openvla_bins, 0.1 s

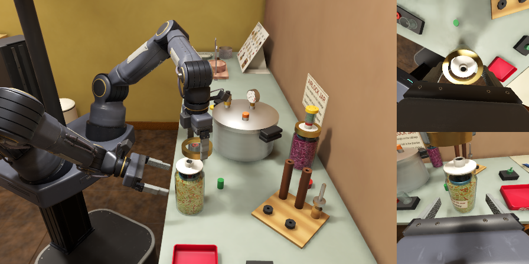R -103 145 923, 93 30 22, 4 52 -85, 110. L -4 42 881, 0 86 52, 40 47 -78, 91. Base. Camera 723, 0 -86 -52

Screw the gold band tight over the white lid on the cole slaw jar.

128 128 128 128 128 128 255 123 134 128 128 123 125 187 128 128 128
